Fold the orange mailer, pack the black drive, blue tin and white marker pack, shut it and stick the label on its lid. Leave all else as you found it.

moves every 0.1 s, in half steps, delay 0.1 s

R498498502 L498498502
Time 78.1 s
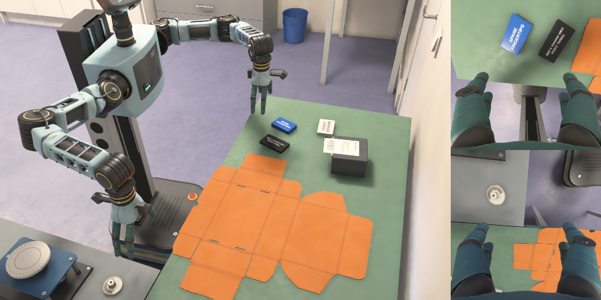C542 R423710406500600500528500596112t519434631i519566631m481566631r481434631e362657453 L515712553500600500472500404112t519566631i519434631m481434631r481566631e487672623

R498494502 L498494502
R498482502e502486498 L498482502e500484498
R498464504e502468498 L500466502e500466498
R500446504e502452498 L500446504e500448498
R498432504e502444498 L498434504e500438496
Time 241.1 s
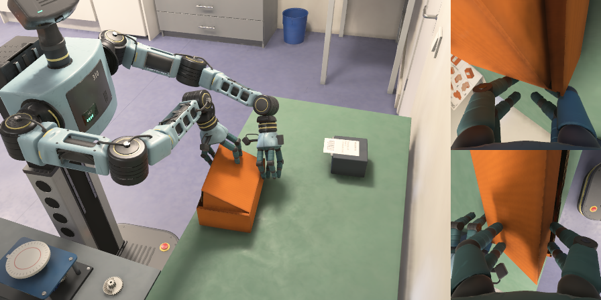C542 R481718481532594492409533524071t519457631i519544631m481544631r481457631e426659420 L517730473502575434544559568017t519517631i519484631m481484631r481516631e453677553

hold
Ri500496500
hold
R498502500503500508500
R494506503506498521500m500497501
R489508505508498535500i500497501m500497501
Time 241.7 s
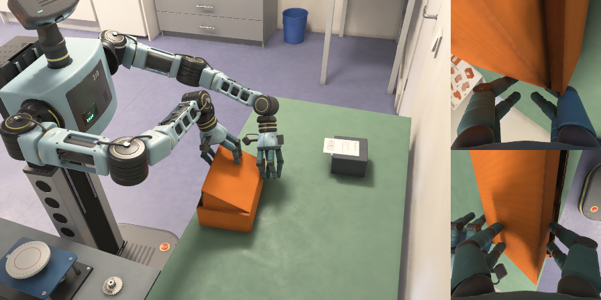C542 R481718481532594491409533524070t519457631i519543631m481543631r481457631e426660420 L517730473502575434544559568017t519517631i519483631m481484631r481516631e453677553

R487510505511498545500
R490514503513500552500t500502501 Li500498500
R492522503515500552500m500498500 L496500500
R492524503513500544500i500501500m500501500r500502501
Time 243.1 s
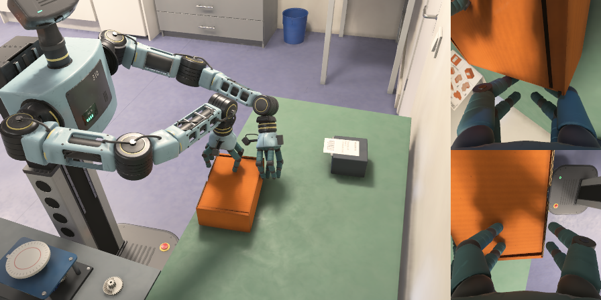C542 R479723482494600502403493525070t518457631i519543632m481543631r481457631e427664428 L516730473502575434544559568018t519517631i519483631m481484631r481516631e453678553

R496482500t500497500i500502500m500502500r500496500 L530478517499502476500i500484500
R496458500502500504500 L527460531504508466500i500493500
R496436500500504502500r500498500e506464499 L515424550515516455500r500503500
R494428497500512502500r500500501 L497384570528524447500m500499500
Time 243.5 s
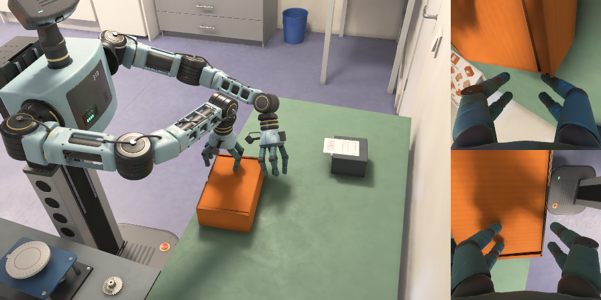C542 R479721482492600502403492525075t518454631i519546631m481546631r481454631e427663428 L521727475509574433551555567048t519531631i519467631m481469631r481531631e453677556

R491430489498528500500r500501500 L491380582543528436500
R487436474498546498500 L495406582554528427500e495436586
R479440452496558498500 L506444577563526420500
R469444428496566498500 L515470570568524413500
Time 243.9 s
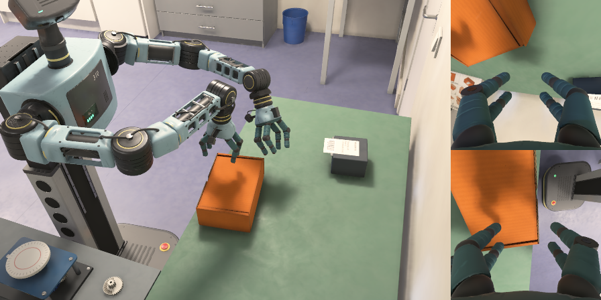C542 R478710481493600502407492537076t518454631i519546631m481546631r481454631e428657425 L522711487526580446572521566048t519532631i519468631m481468631r481532631e453669572

R460446403496568498500 L523484567570522409500
R452448384496570498500 L529492565570520405500
R442450361496570498500 L538496562572520405500
R434454342496570500500 L546498559573520403500
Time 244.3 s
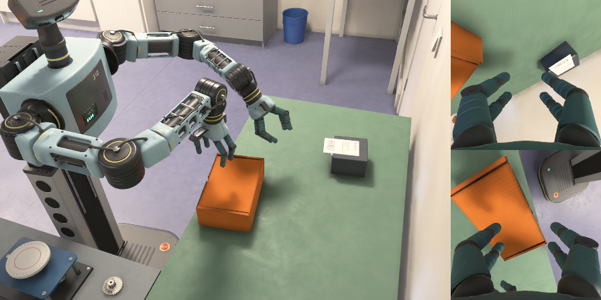C542 R474702471496600503423495564076t518454631i519546631m481546631r481454631e424655410 L525708498555577467577469555048t519532631i519468631m481468631r481532631e451664580

R426456321496570500500e402486363 L557498554573520403500
R420458304496570500500 L565500551571520403500
R414460288496570500500 L560502541561518414500
R407462275496570500500 L547502529549514433500e500526484
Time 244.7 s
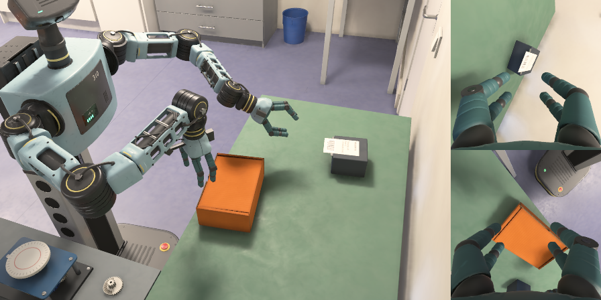C542 R464695446499600502453497588076t518454631i519546631m481546631r481454631e409653388 L534707508586549484551418525048t519532631i519468631m481468631r481532631e449667582

R419470312496556500500 L530502517533510457500
R444482379496536502500 L515502510517504476500
hold
L502502504502500496500
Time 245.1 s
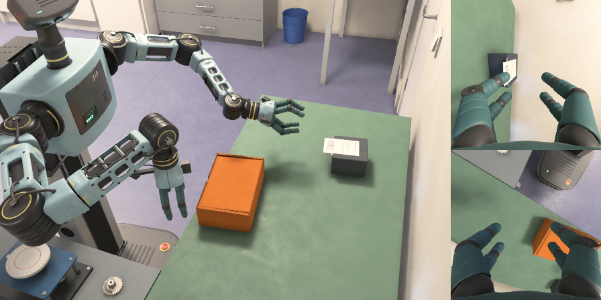C542 R451690414501600501486499599076t518454631i519546631m481546631r481454631e386652373 L542706513597520486520402499048t519532631i519468631m481468631r481532631e449670581

hold
hold
L498498500
B501505494
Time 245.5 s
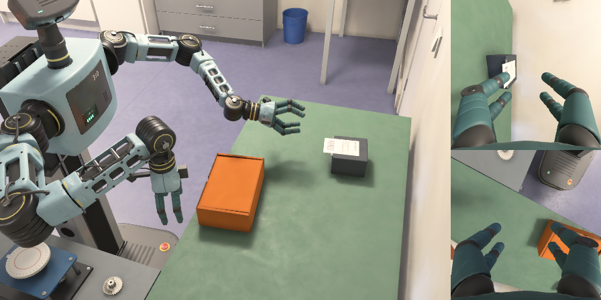C542 R449689410500600500491500600076t518454631i519546631m481546631r481454631e385651372 L543707513597518486517402497048t519532631i519468631m481468631r481532631e449671581

R498498500 B505518481
B509532466
B511538459
B509534464
